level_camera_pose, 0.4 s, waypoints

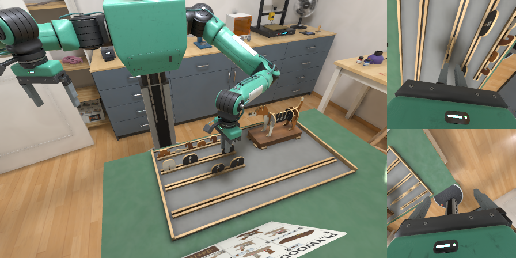R -427 297 503, 0 100 1, -100 0 7, 110. L 108 543 535, 1 100 0, -45 0 90, 17. Base. Camera 687, -2 64 77, 100 3 0
R393574376500600501400500507110 L527636384501600500455500590017 B500500500

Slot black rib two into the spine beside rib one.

L516649377500600500467500594017
